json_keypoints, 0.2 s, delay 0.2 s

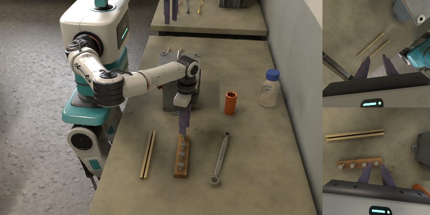R 422 -278 962, 0 0 -100, 23 97 0, 35. L 301 325 1134, 0 -1 -100, -52 -85 1, 47. Base. Camera 476 -1282 1784, -11 80 -59, 99 14 0
{"right": {"points": [422.1, -277.8, 1081.5, 415.9, -304.7, 961.6, 428.5, -251.5, 961.5]}, "left": {"points": [301.4, 325.9, 1253.7, 283.5, 296.7, 1133.9, 318.6, 353.7, 1133.5]}, "base": [0.0, 0.0, 0.000]}

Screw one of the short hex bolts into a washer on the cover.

{"right": {"points": [423.1, -278.4, 1055.7, 409.4, -302.5, 935.8, 436.5, -255.0, 935.7]}, "left": {"points": [301.3, 325.9, 1253.9, 283.4, 296.7, 1134.1, 318.5, 353.7, 1133.7]}, "base": [0.1, 0.0, 0.000]}
